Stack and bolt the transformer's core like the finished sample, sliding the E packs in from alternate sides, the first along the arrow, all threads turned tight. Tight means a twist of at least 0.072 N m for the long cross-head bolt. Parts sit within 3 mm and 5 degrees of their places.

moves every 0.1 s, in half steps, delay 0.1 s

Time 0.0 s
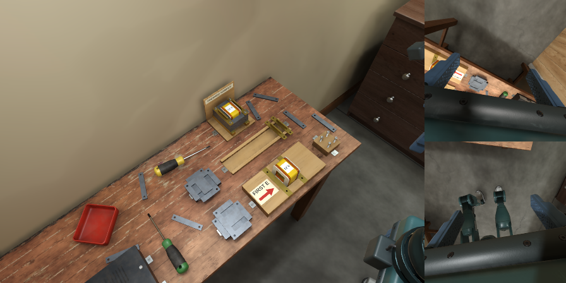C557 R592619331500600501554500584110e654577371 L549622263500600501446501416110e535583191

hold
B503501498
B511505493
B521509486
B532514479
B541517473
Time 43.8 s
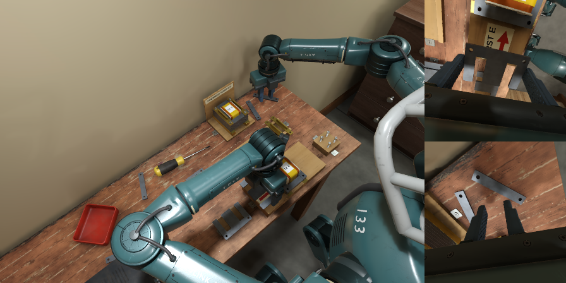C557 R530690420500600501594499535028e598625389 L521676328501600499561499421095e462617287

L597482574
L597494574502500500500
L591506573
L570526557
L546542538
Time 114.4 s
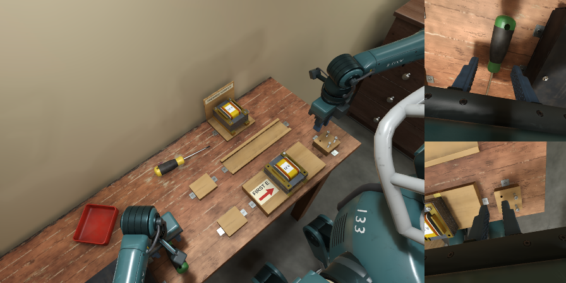C557 R569674374499600500579501561022e646616384 L452686289502600500421502439054e453626215

R519536509
R504518501
hold
hold
R500512498500502498500
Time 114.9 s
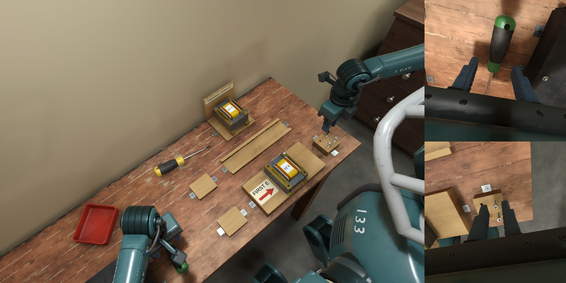C557 R574680376499600500579500561022e648618383 L452686289502600500421502439054e453626215

R501522496
R501524496
R502522498502500500500
R500514500
R500504500500500500478
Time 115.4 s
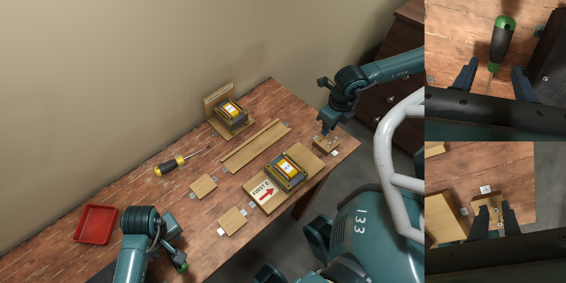C557 R574686376500600501580499560022e647620384 L452686289502600500421502439054e453626215

hold
hold
hold
R498496500
R500482500
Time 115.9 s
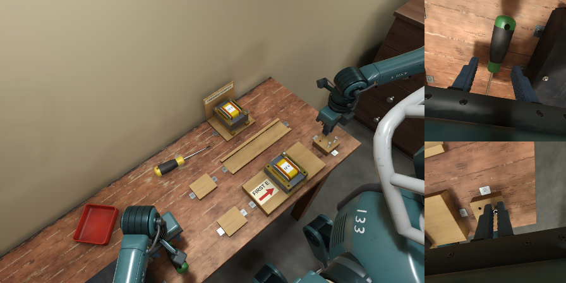C557 R574686376500600501580499560008e647619384 L452686289502600500421502439054e453626215

R500464500
R500450500
R498444498
R485448492e486474504
R467454480e461468511
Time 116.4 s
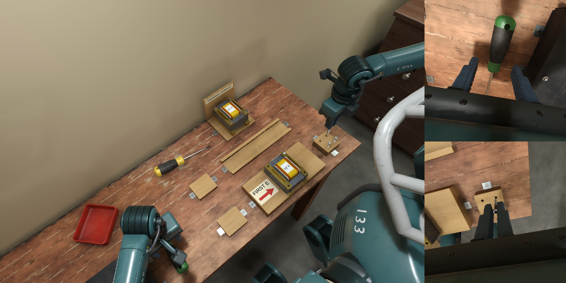C557 R573674375500600501580500560008e647615384 L452686289502600500421502439054e453626215

R438458462e428462520
R414462447e396460522
R399466439500498500500e377460517
R392470436498498500500e372462505
R392474434e370468493
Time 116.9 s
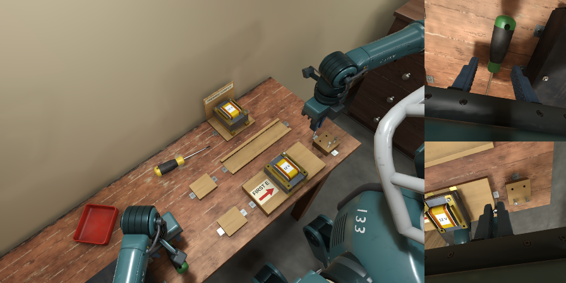C557 R552663363501600501579498561008e618604388 L452686289502600500421502439054e453626215

R392478434e375474483
R401486439e386484475
R412496445e401492471
R439514464e433502479
R467528480
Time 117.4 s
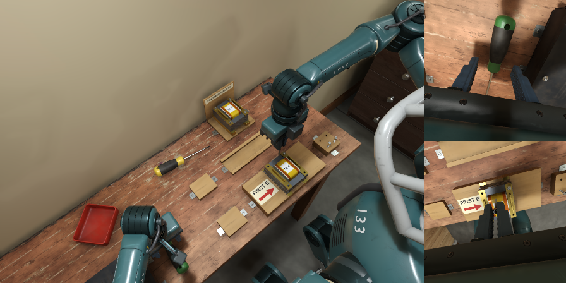C557 R525660346501600501579499561008e589600382 L452686289502600500421502439054e453626215

R489538493
R498540500
R500524500
R500508500
hold
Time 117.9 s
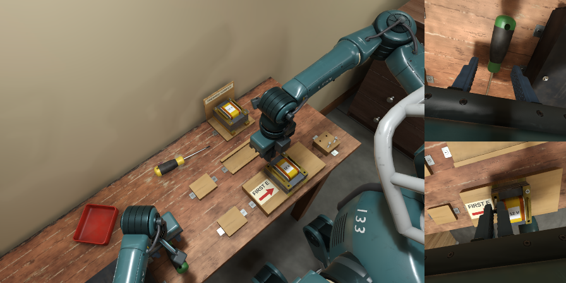C557 R523668345500600501579499561008e587604382 L452686289502600500421502439054e453626215

hold
hold
R500504502
R498508502
R498510502
R500510500
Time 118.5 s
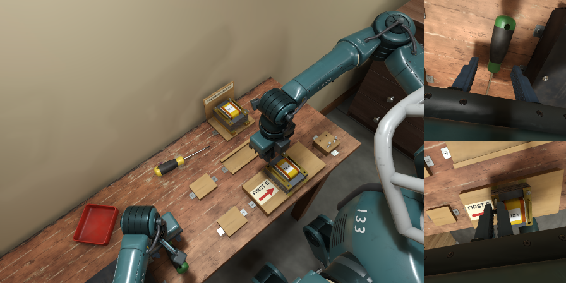C557 R522669346500600501579499561008e586605382 L452686289502600500421502439054e453626215

R500510500
R500512500
R500512500
R500500500
hold
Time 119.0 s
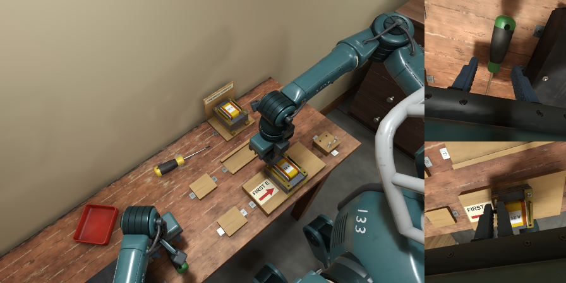C557 R522670346500600501579499561008e586605382 L452686289502600500421502439054e453626215

hold
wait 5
R498500502
R498500500
hold
R499500496
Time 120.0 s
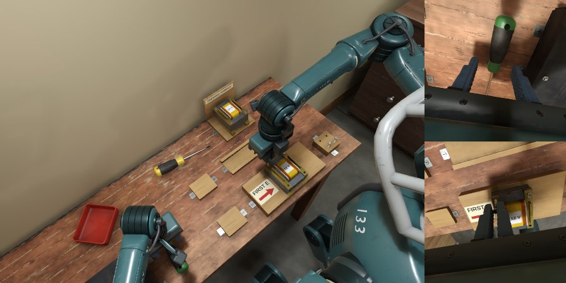C557 R522670346500600501579499561008e586605382 L452686289502600500421502439054e453626215

R501502496
R504502497
R504500501
hold
R500500502
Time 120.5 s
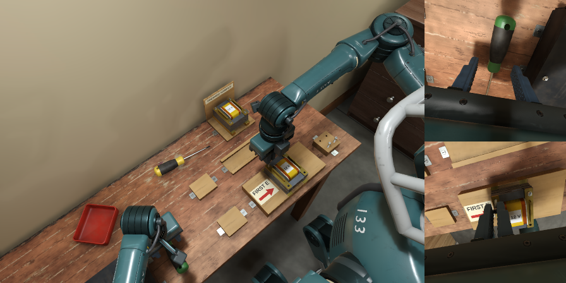C557 R523671345500600501579499561008e586605382 L452686289502600500421502439054e453626215

R499500504
R499502504
R498506500
R500510498
R500510498
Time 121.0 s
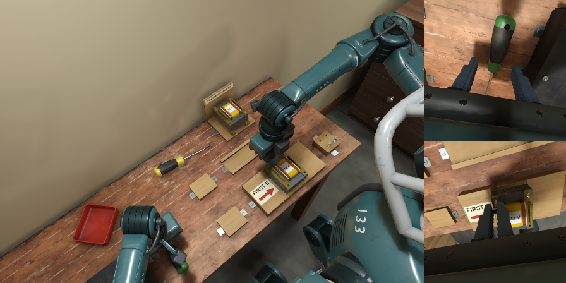C557 R522671346500600501579499561008e586606382 L452686289502600500421502439054e453626215

R500508500
R500508500
R500510500
R500510500
R500510500
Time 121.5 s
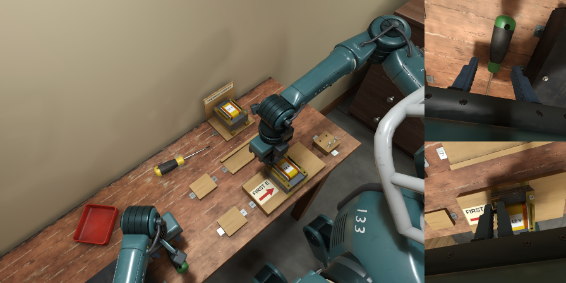C557 R522674346500600501579499561008e586607383 L452686289502600500421502439054e453626215

R500510500
R500510500
R500510500
R500510500
R500510500
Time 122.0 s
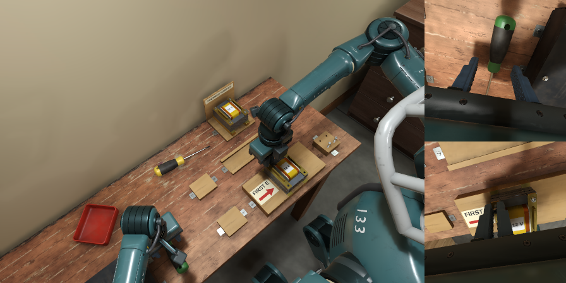C557 R522677346500600501579499561008e585609383 L452686289502600500421502439054e453626215

R500510500
R500510500
R500510500
R500508500
R500508500
